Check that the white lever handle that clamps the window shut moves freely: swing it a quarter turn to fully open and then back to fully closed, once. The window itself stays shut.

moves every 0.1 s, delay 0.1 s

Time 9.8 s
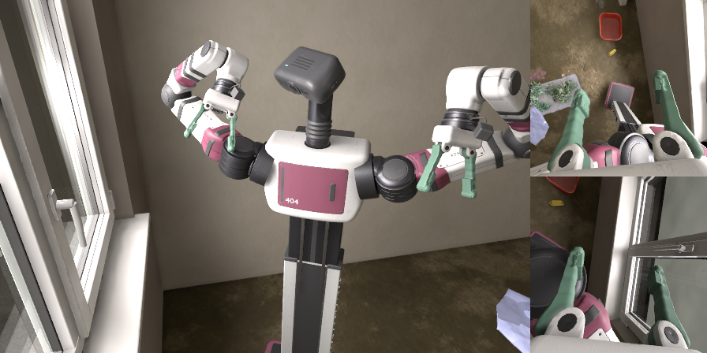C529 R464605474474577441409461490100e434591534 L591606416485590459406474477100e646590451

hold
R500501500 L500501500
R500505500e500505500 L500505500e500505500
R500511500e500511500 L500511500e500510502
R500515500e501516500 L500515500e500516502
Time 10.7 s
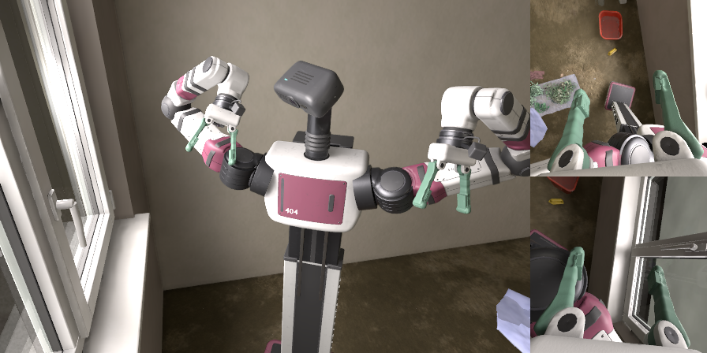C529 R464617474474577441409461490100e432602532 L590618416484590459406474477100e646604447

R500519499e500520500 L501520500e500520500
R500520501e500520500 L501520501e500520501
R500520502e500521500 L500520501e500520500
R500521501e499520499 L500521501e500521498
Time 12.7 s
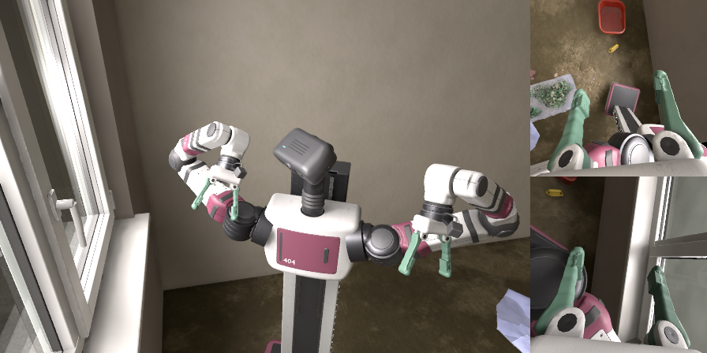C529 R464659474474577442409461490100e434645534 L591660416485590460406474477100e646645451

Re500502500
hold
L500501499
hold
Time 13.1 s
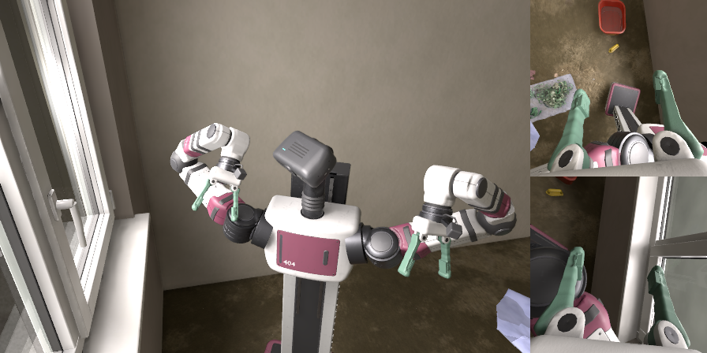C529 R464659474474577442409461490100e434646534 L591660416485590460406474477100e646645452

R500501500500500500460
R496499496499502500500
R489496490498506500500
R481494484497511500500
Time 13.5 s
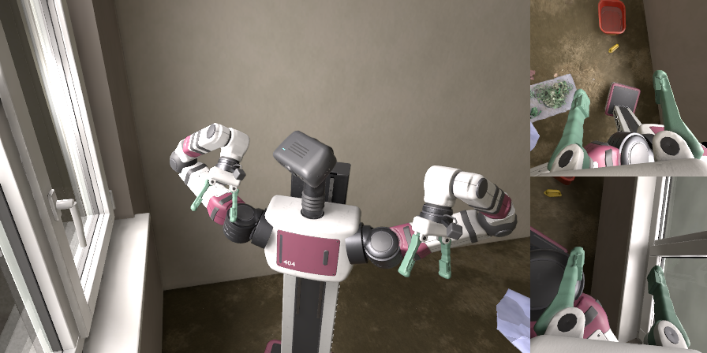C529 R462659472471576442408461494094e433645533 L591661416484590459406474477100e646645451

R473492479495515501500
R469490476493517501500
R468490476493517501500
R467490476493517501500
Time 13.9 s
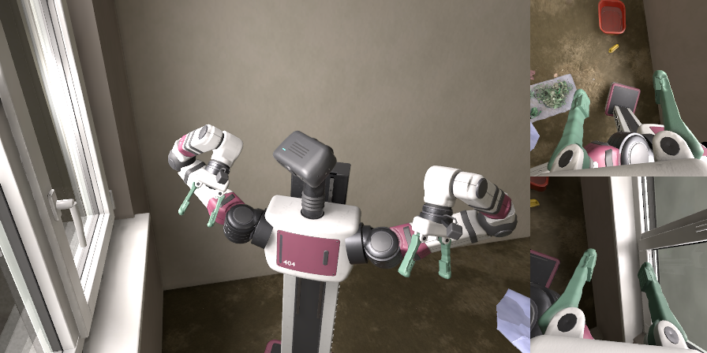C529 R449655462457571445410461519060e433641530 L591661416484590459406474477100e646645451

R465491477493517502500
R465491477492517502500
R464492478492517501500
R463492478492517501500
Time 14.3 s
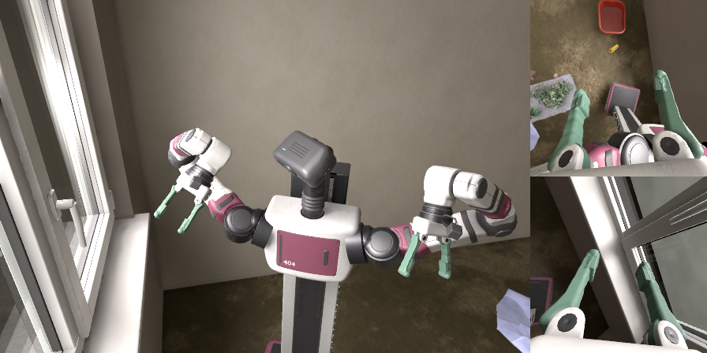C529 R434651452443566451419463546060e435636526 L591661416484590459406474477100e646645451

R461493478491516501500
R460493479490516501500
R458494480489516501500
R457496481489515502500
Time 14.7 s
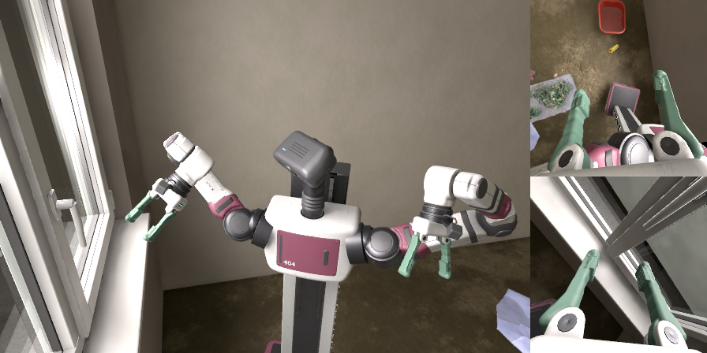C529 R416649443431559458433471569060e435631520 L591661416484590459406474477100e646645451

R456497481489514502500
R458498483489513502500
R463499486490511502500
R470499490491508501500
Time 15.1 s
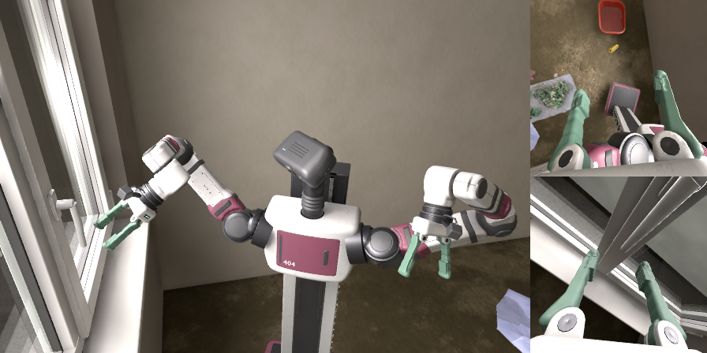C529 R398648435423552464449481584060e435629513 L591661416484590459406474477100e646645451

R478499493493506501500
R485499495495504501500 L500500501
R491499497497502501500
R496500498
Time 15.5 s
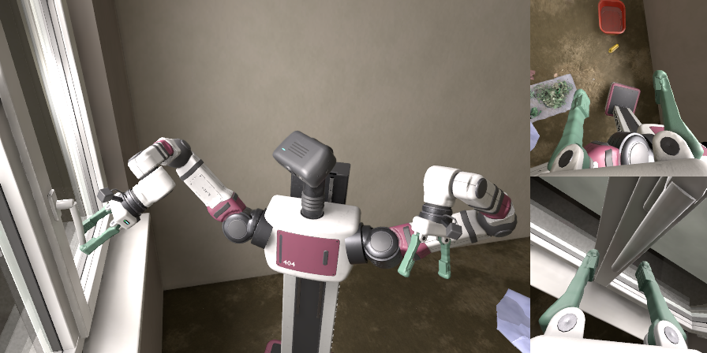C529 R391648433420549465454488588060e434628511 L591661416484590460406474477100e646645451

R498500499
hold
hold
R500500500500500500480
R496500501501501501500
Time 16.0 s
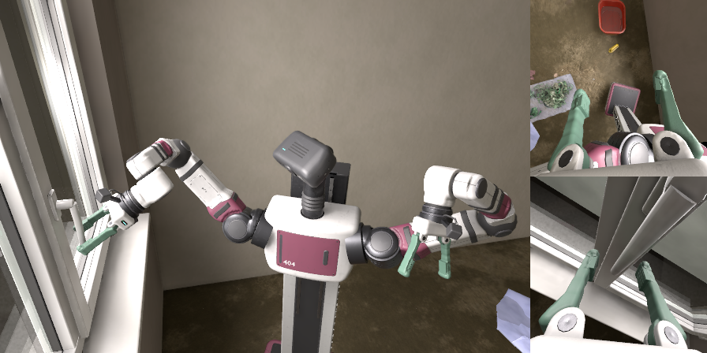C529 R390648433420548465454488588060e434629511 L591661416485590460406474477100e646645451

R491500504502502502500
R490499510505503503500
R491497517509504506500
R494494522513505508500
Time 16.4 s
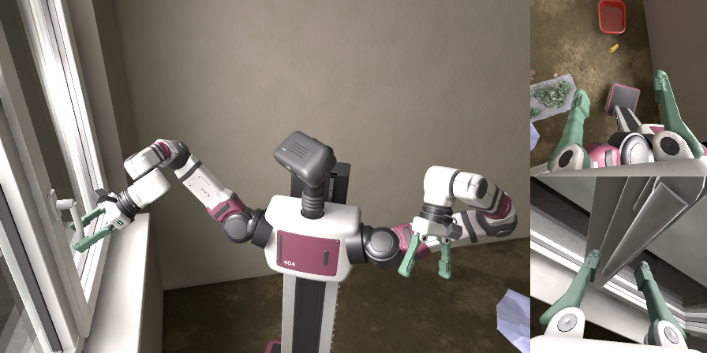C529 R386648436416546471458479588051e432630511 L591661416485590460406474477100e646645451

R495492526515506510500
R493488531516505511500
R493485534516505511500
R494483532516505511500
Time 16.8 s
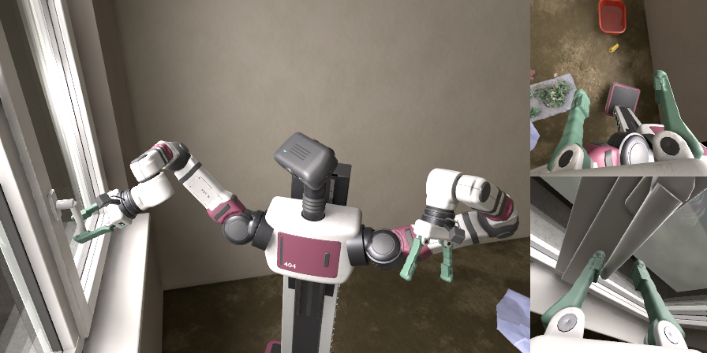C529 R385645442410540485467456583043e432630511 L591661414485590460406474477100e646645452

R495481526517504511500
R496481520517503510500
R496480517517502510500
R497478516517501511500
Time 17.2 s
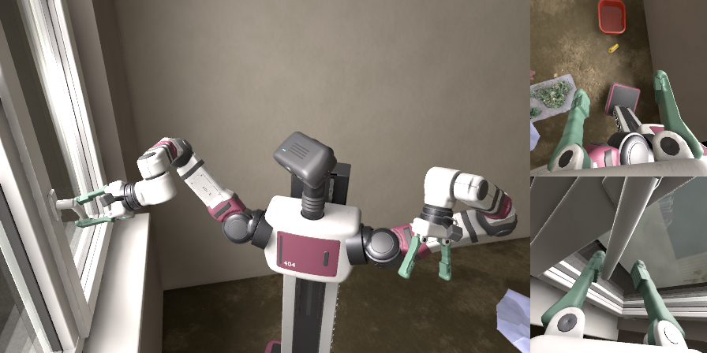C529 R384639451404527498479430568043e435628513 L590661415484590460406474477100e646645452

R497477515517501511500
R498477512517501510500
R498476510517501510500
R499476508517501510500
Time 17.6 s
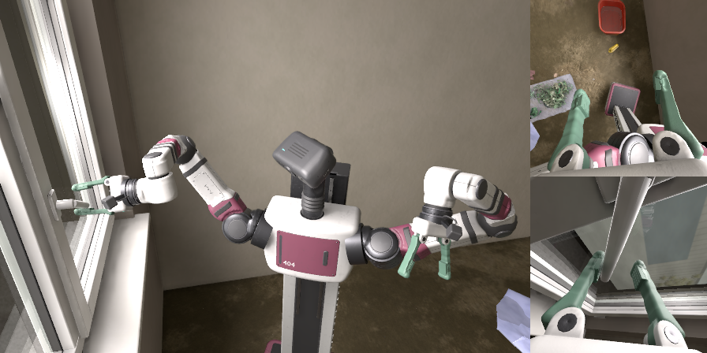C529 R383632455401514504489413548043e438625513 L590661416485590460406474477100e646645451

R499476507517500509500
R500475505517499509500
R501474503517499510500
R501474501518500510500
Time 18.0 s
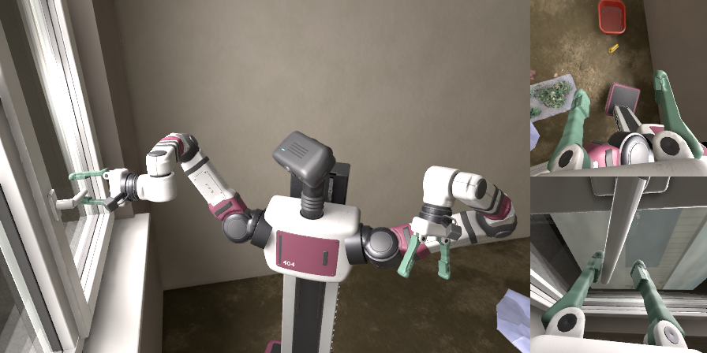C529 R382624456400501505500403523043e440624513 L590661416485590460406474477100e646646451

R501474500517500509500
R502477499514499508500
R502480498510499506500
hold
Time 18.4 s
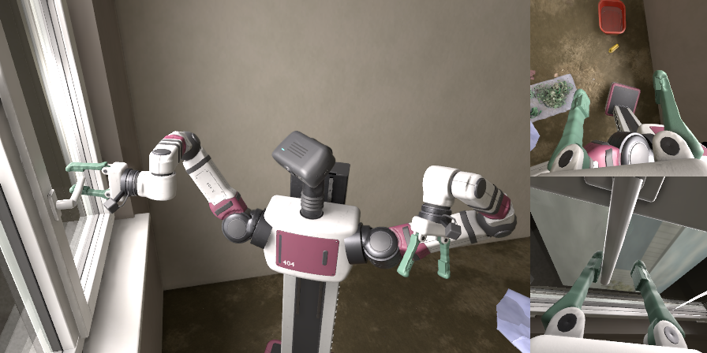C529 R382618456400493503507400501044e442623513 L590660416485590459406474477100e646646451

R502487500501500504500
hold
hold
R501496500498500501505
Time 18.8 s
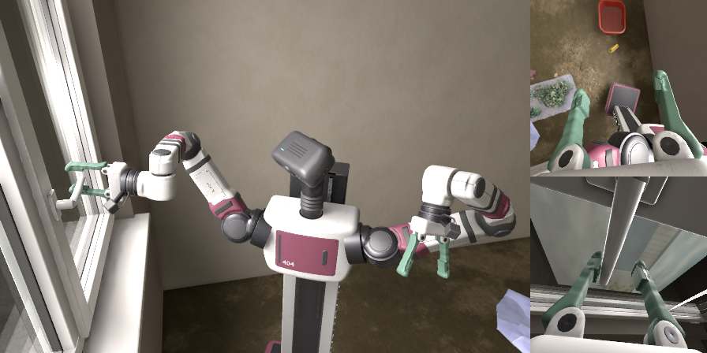C529 R382618455400492503508400500045e442623513 L590660416485590459406474477100e646646451

R500506500496501499500
R501518500494501497500
R501528500493501494510
R496523499492501494500
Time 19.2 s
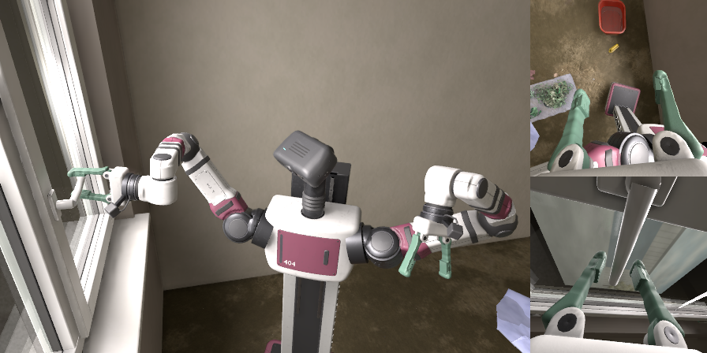C529 R383625455400496504504400508040e438625513 L591661416484590460406473477100e646645451

R492516498491501495500
R491518496488501493496
R489523496485501492500
R489526494483500491500
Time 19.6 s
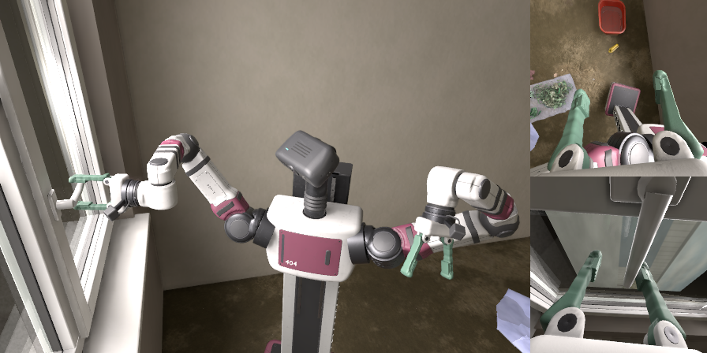C529 R382630454400504506498403526053e438625510 L592661416484590459406473477100e646645451

R490527491483499490500
R493524489483499490500
R497521487483499491500
R500521485484499491500
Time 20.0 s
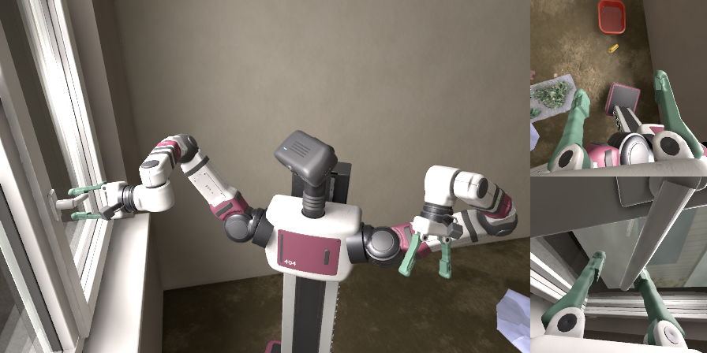C529 R381637452402517504487414549042e439624508 L591661417484590459406473477100e646645451

R502520484484499491500
R503518483483498491500
R504517481483498491500
R505516480484498491500
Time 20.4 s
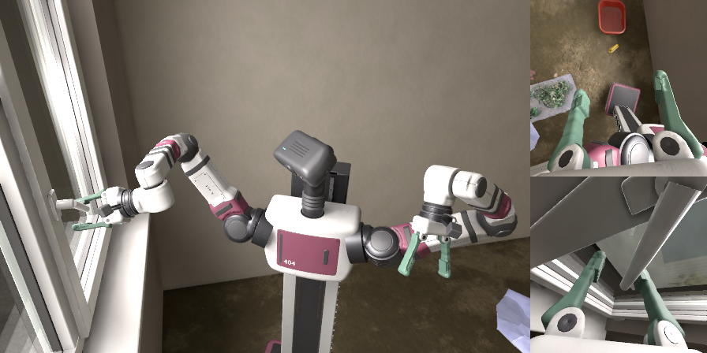C529 R382643447404529497477430568043e440622507 L591660417485590459406474477100e646646451

R506515479484498491500
R507513477484498491500
R508511476484497491500
R509509475484496491500
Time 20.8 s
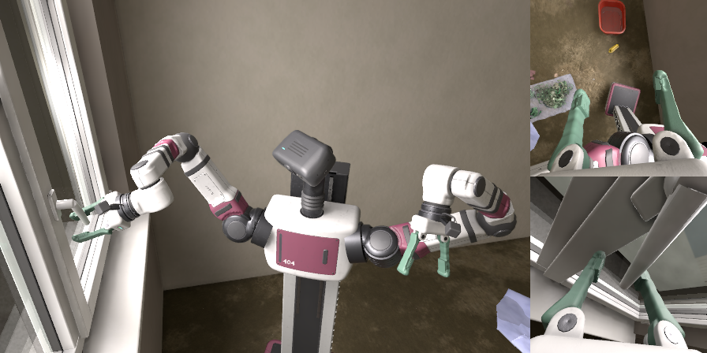C529 R384647442408538488469449580043e441622506 L590660417485590459406474477100e646646450

R509507474484496490500
R510505472485496490500
R511503470485495491500
R511500468485494491500
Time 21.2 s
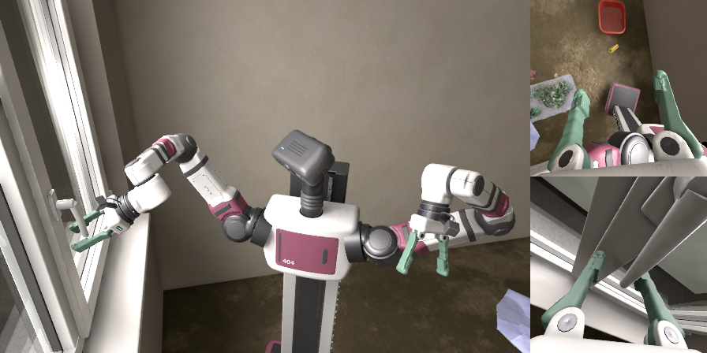C529 R387649433416546472458477588043e439623506 L590660418485590459406474477100e646646450

R511498467486494492500
R509496470490495494500
R508496475494496497500
R507497480
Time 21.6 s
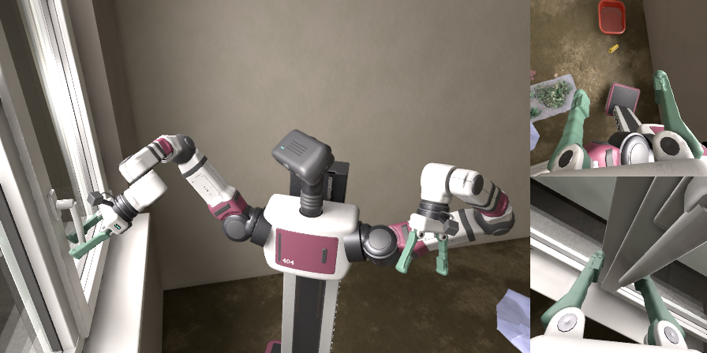C529 R388649427423549459452497588044e438623506 L590660418485590459406474478100e646646450

R507498481500498500500
R507498481
R507498481501498501505
hold
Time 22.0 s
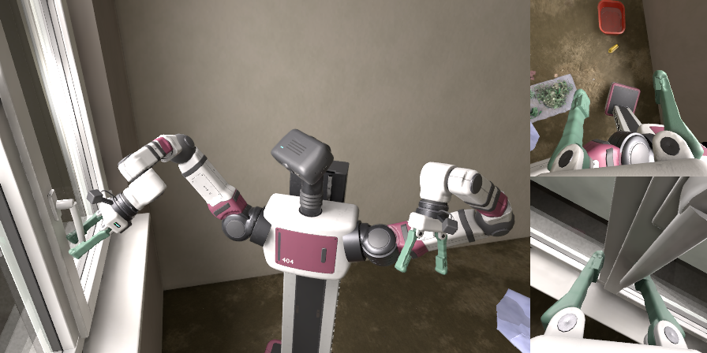C529 R388648427423549459452498587045e439623506 L589660419485590459406474478100e646646449

R506499483502498501540
R503499491504500502540
R499499501506502504540
R498499509507503504540
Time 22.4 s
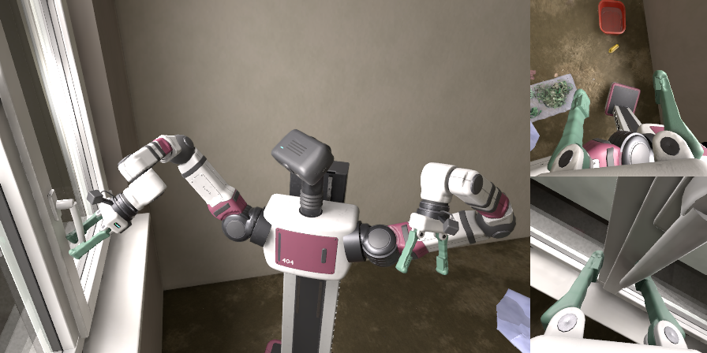C529 R388648427422549461452494587054e437624507 L591660417485590459406474477100e646647449

R499499516505503503540
R505499521504502502540
R515499520503500500500
R527499518506496499500
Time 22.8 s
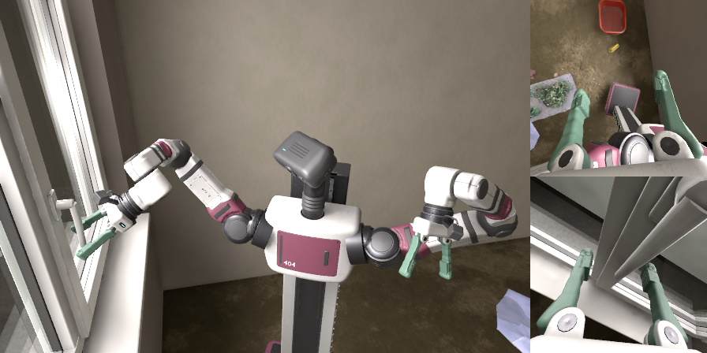C529 R391648433420549464453488588086e434629511 L590661417485590459406474477100e646645452

R536499514509492499500
R540499512511489499500
R539500513510489499500
R531501512508491500500
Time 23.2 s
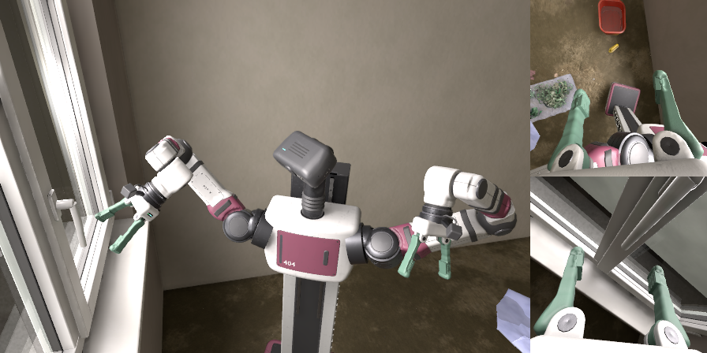C529 R408648439426555461441476577100e434631517 L591661416484590460406474477100e646645452

R521501509506493500500
R511501504503496499500
R504501499501498499500
hold
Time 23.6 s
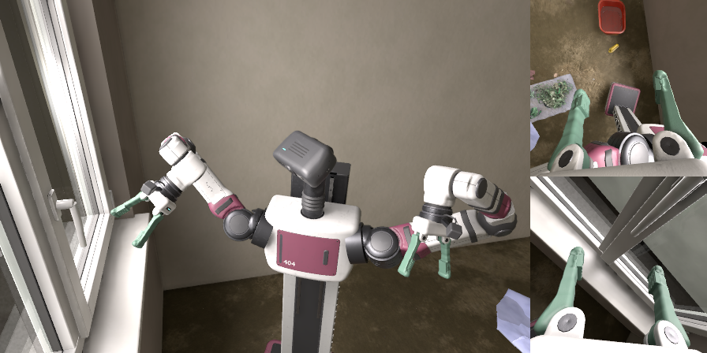C529 R414648442429557459436472572100e436631520 L591661416484590460406474477100e646645451

hold
hold
R500499501
hold
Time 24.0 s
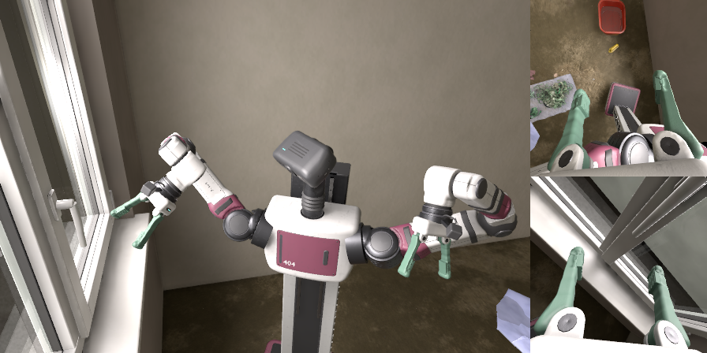C529 R414648442429557459436472572100e436631520 L591661416485590460406474477100e646645451

hold
hold
hold
hold
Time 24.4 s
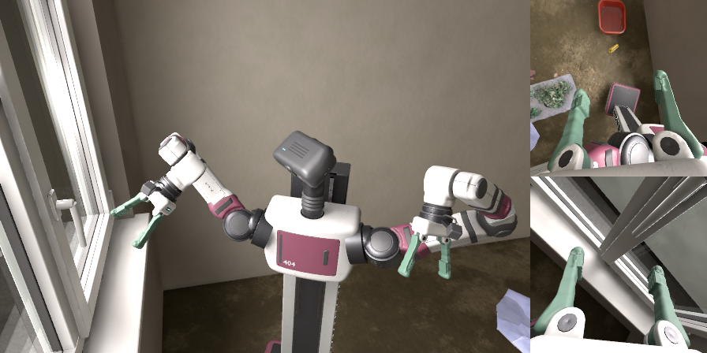C529 R414648442429557459436472572100e436631520 L591661416485590460406474477100e646645451

R500500500
hold
hold
hold
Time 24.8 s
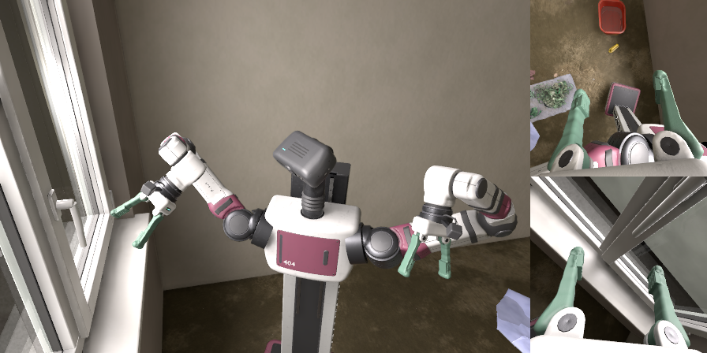C529 R414648442429557459436472572100e436631519 L591661416485590460406474477100e646645451

done
